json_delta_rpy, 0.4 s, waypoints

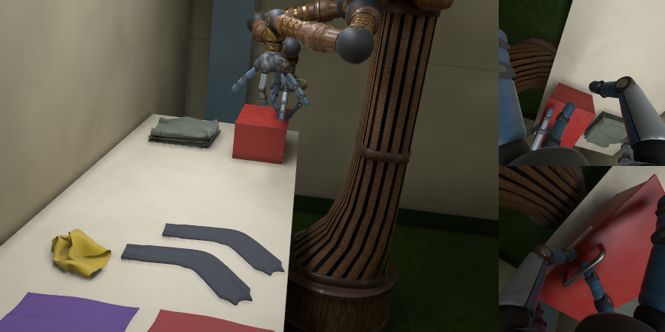R 330 32 173, 0 0 -100, 100 -1 0, 16, tips 0 -27 179, 146 0 157, 0 8 179, -146 0 157. L 385 349 300, -1 -1 -100, 36 93 -1, 45, tips 0 32 179, 146 0 158, 0 -32 179, -146 0 158. Base. Camera 308 2258 739, 6 -94 -35, -99 -10 9

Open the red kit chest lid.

{"right": {"position": {"x": -0.2, "y": 0.0, "z": -0.5}, "grip": 0.00, "thumb": {"thumb_x": 0.0, "thumb_y": 24.6, "thumb_z": -13.3}, "index": {"index_x": -9.1, "index_y": 0.0, "index_z": 7.0}, "middle": {"middle_x": 0.0, "middle_y": -28.1, "middle_z": -21.4}, "ring": {"ring_x": 8.9, "ring_y": 0.0, "ring_z": 7.8}}, "left": {"position": {"x": -0.1, "y": 0.1, "z": 0.0}}, "base": {"forward": -0.1, "left": 0.1, "turn_left": 0.0}}
